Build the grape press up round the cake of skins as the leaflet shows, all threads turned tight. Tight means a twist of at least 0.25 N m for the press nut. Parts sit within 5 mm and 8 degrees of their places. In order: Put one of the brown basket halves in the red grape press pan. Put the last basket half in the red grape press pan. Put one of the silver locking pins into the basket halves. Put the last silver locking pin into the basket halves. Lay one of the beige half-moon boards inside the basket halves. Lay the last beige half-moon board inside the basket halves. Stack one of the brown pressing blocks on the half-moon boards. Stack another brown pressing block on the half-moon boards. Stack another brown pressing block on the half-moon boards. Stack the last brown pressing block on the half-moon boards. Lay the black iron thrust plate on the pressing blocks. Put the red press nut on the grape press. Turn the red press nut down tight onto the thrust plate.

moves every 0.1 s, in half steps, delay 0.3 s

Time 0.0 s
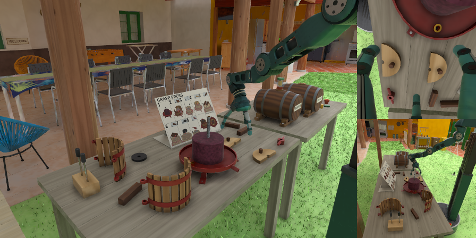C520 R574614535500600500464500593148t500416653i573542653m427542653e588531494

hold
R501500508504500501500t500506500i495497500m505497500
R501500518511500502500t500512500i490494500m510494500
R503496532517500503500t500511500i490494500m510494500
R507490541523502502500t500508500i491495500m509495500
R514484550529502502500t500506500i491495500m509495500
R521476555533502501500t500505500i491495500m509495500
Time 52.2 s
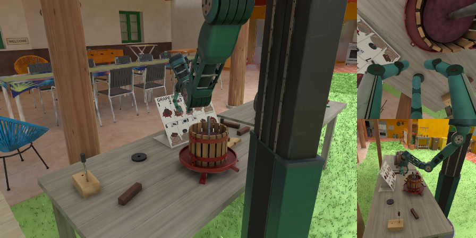C520 R503589534500600499449499414034t500475652i522513652m478513653e511552460

R389504461500486502500
R390504455500484500500
R391504450500484500500
R392504444500486500500
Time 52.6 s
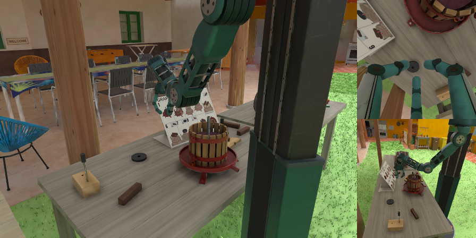C520 R478589529500600500459500409034t500475652i522513652m478513653e501550457

R395504440500486500500
R401504435500484500500
R404504430500484500500
R407502426500484502500
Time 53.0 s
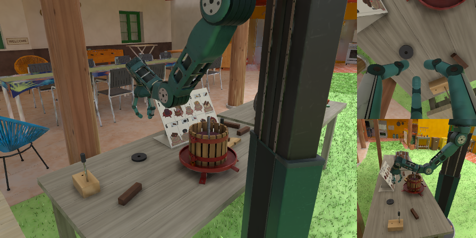C520 R456590519501600500469500405034t500475652i522513652m478513653e491549453

R409502423500484502500
R412504419500484500500
R416506414500482500500
R421506409498482500500
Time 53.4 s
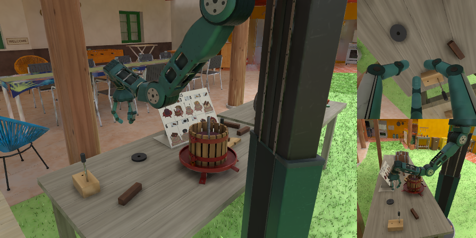C520 R436591505501600500480501402034t500475652i522513652m478513653e482547447

R423504407498480500500
R428504404500480500500
R434508403500478500500
R444518414500480500500
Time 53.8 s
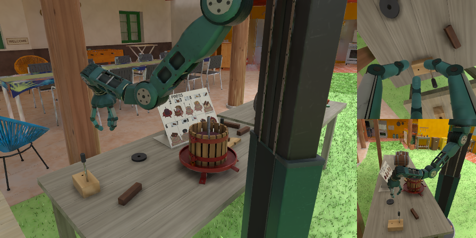C520 R419592488501600500492501400034t500475652i522513652m478513653e474545439

R456530428500484500500
R475538457498490500500
R489536483
R498522498
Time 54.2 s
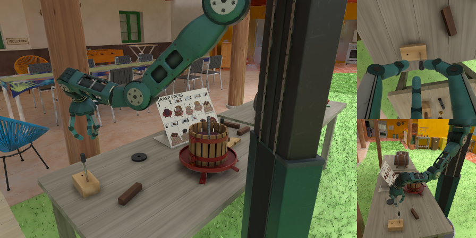C520 R405594468502600501507501400034t500475652i522513652m478513653e467543430

R500508500500500502500
hold
hold
R502512500
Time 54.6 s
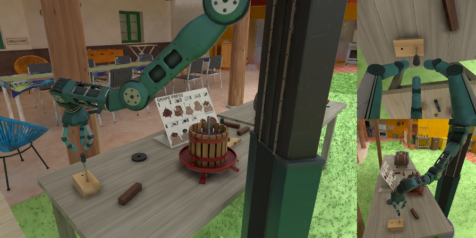C520 R402601463502600500511500401034t500475652i522513652m478513653e466542427

R502526500
R502536500
R498536500
R498532500
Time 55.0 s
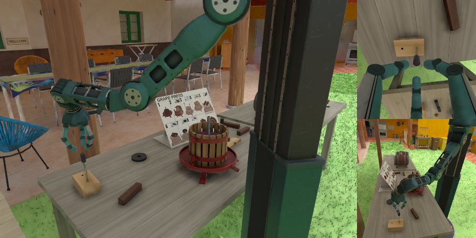C520 R402602463501600501511500401034t500475652i522513652m478513653e466542427

R500524500t500502500i498499500m503498500
R502516500t500504500i496498500m505497500
R500508500t500504500
R500502500t500504500i496498500m505497500
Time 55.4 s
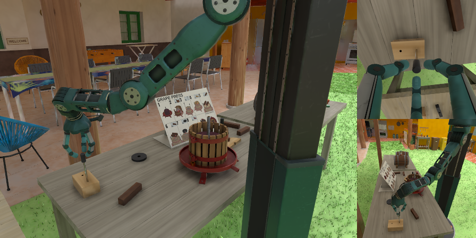C520 R402609463502600500511500401034t500475652i522513652m478513653e466542427

Rt500504500i496498500m505497500
Rt500504500i496498500m505497500
Rt500504500i496498500m505497500
Rt500504500i496498500m505497499
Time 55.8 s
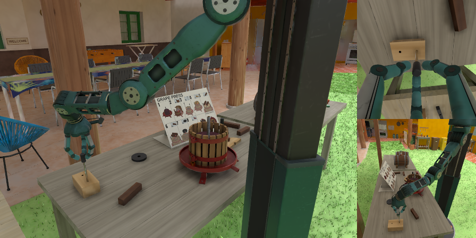C520 R402611463501600500511500401025t500479652i518511652m483510653e465541427

Rt500499500i499500500m503498499
Rt500510495i486492492m514492491
Rt500521488i473484481m527485480
Rt500529481i465480470m534480469
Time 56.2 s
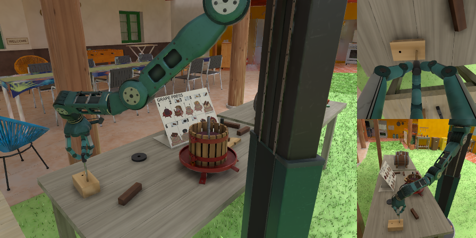C520 R402611463501600500511500401015t500483653i515509653m488507653e465541427

Rt500528482m533481471
R500496500t500527483
R500480500m532482472
R500458500
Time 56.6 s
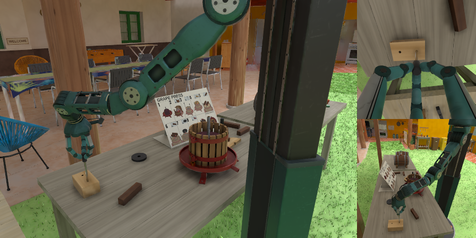C520 R402611463502600500511500401011t500485651i513508652m491505651e465541427

R501430504
R506410509
R514408526
R523422541
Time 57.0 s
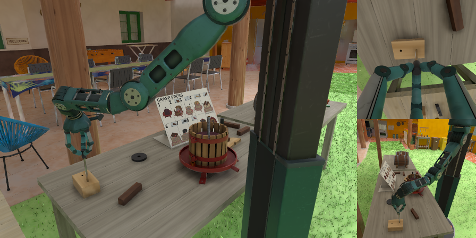C520 R402605463501600501511500401010t500485651i513508652m491505651e466542427

R523446545
R518468536
R511488519
hold
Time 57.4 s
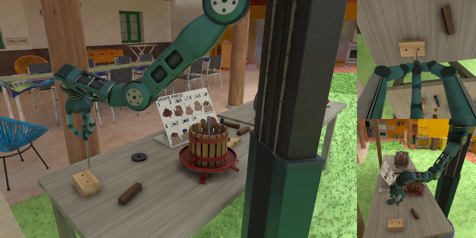C520 R405588469501600501511501401010t500486651i513508652m491505651e468543429

hold
hold
hold
B500500500
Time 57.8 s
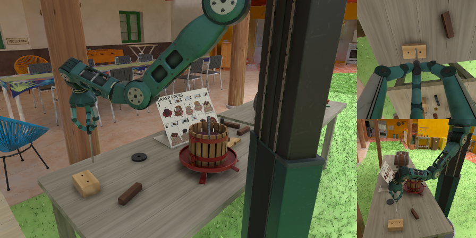C520 R407586472501600500511500401010t500486651i513508652m491505651e468543432

Ri466479470m531482473 B495500501
R500498500i466479470 B487500503
Ri466479470 B476500502
Ri466479470 B467500498
Ri466479470 B457501496
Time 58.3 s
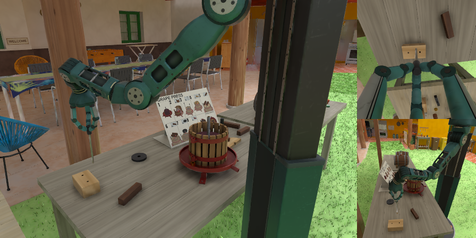C520 R407586472502600500511500401010t500486651i513508652m491505651e469543432

Ri466479470 B449501497
Ri466479470 B442501500
Ri466479470 B436501503
Ri466479470 B431502505
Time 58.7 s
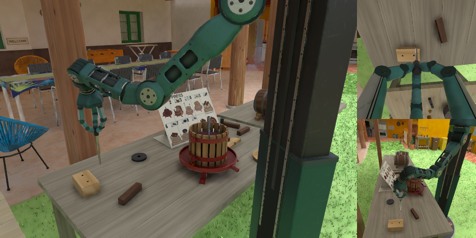C520 R417586469502600501515500401010t500486651i513508652m491505651e481543431

Ri466478470 B429502507
Ri466478470 B427501510
Ri466478470 B426501513
Ri466478470 B429501512
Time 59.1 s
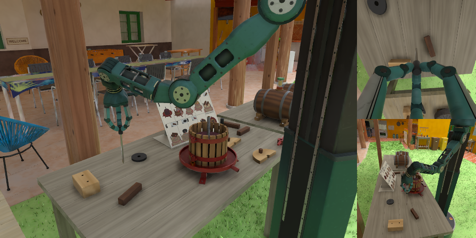C520 R442586471502600501516500401010t500486651i513508652m491505651e505543435

Rt501527483i466478470m531483474 B432501512
Rt501527483i466478470 B436501513
Rt501527483i466478470m531483474 B441501513
Rt501527483i466478470m531483474 B448501512
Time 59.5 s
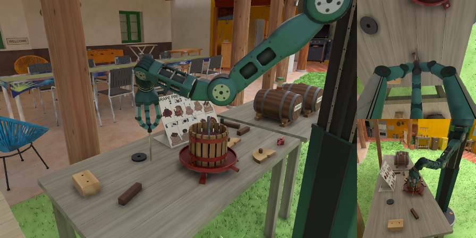C520 R467585473501600501519500402010t500486651i513508652m491505651e534543439

Rt501527483i466478470m531483474 B457501511
Rt501527483i466478470m531483474 B466501509
Rt501527483i466478470m531483474 B475501508
Rt501527483i466478469m531483474 B485501505
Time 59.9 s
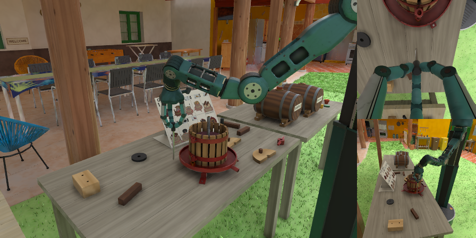C520 R490585475501600501521500402010t500486651i513508652m491505651e558543442

Rt501527483i466478469m531483474
Rt501527483i467478469m531483474
Rt501527483i467478469m531483474
Rt501527483i467478469m531483474
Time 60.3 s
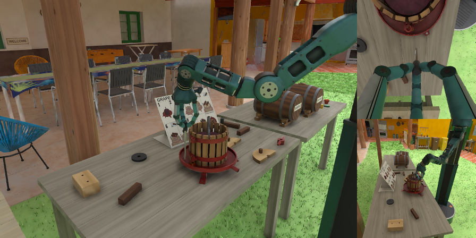C520 R503585475501600501524500403010t500486651i513508652m491505651e568543443

Rt501527483i467478470m531483474
Rt501527483i467478470
Rt501527483i467477470m531483475
Rt501527482i467477469m531483474
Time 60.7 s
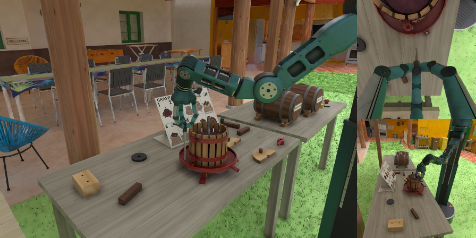C520 R502586475502600501524500403010t500486651i513508651m491505651e568543443

Rt501527482i467477469m531483474
Rt501527483i467477469m531483475
R500498500t501527483i467477469m531483475 B500500500
R504482501t501527483i467477469m531483475
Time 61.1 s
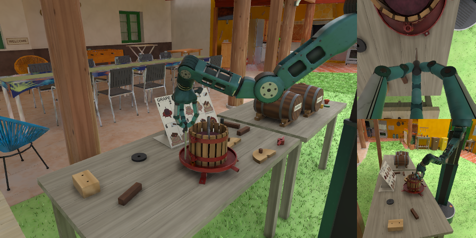C520 R502585475501600501524500403010t500486651i513508652m491505651e568543443

R507462503t501527483i467477469m531483475
R513436518t501527483i466477469m531483475
R522420537500498500500t501527483i466477469m531483475
R533422557498498502500t501527483i467477469m531484475
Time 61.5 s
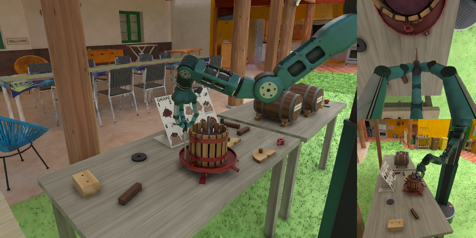C520 R502585475501600501524500403010t500486651i513508651m491505651e568543443

R540438571498498502500t501527483i467477469m530484475
R536458563t501527483i466477469m530484476
R526474549t501527483i466477469m530484476
R514488526t501527483i466477469m530484476
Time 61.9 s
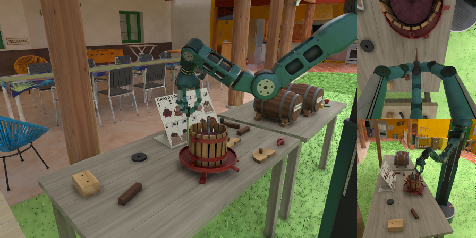C520 R505572480501600501524501403010t500486651i513508652m491505651e568541448

Rt501527483i467477469m530484476
Rt501527483i467477469m530484476
Rt501527483i466477469m530484476
Rt501527483i466477469m530484476
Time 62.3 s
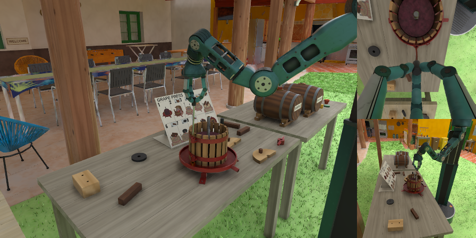C520 R512564492500600500525500403010t500486651i513508652m491505651e569540454

R498504500t501527483i466477469m530484476
R496508499502498498500t501527483i467477469m530484476
R496512499t501527483i467477469m530484476
R498512498502500498500t501527482i466477468m530484476
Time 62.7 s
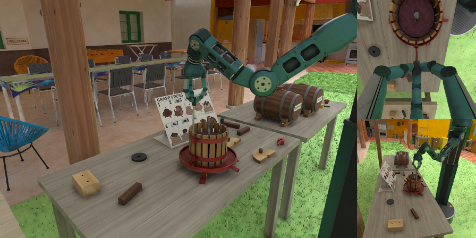C520 R512564492500600500525500403010t500486651i513508652m491505651e569540454

R500512500502500498500t501527482i466477468m530484476
R500512500t501527482i467477468m530484476
R500512500t501527483i467477469m530484477
R500512498t501527483i467477469m530484477
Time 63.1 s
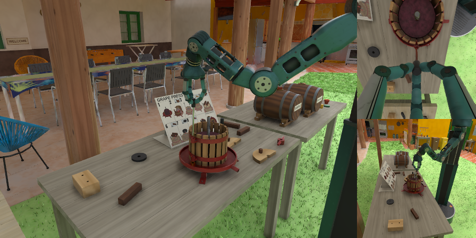C520 R511566492501600501526501403010t500486651i513508651m491505651e569540453

R500512498t501527483i467477469m530484477
R500512500t501527482i467477468m530484476
R500512500t501527482i467477468m530484476
R500512500t501527482i467477468m530484476
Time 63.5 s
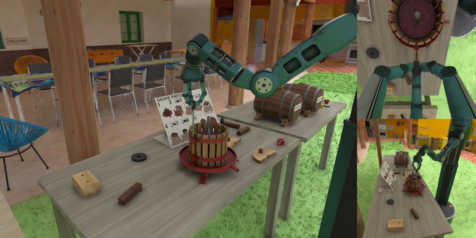C520 R511569492502600501526501403010t500486651i513508651m491505651e569541453

R500512500t501527483i467477469m530484477
R500510500t501527483i467477469m530484477
R500508500t501527483i467477469m529484477
Rt501527483i467477469m529484477
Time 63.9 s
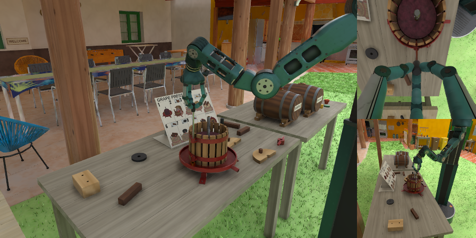C520 R511571492502600501526501403010t500486651i513508651m491505651e570542452

Rt501527483i467476469m529484477
Rt501527482i467476468m529485477
Rt501527482i467476468m529485477
R500510500t501527483i467477469m529485477
